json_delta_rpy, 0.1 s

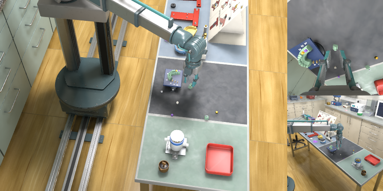R 454 669 916, 1 -1 -100, 43 90 0, 26. Base. Camera 1635 642 2367, -59 -10 -80, -15 99 -1

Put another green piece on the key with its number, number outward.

{"arm": {"position": {"x": 0.3, "y": 0.0, "z": -0.8}, "rotation": {"roll": 0.2, "pitch": 0.1, "yaw": -0.2}}}
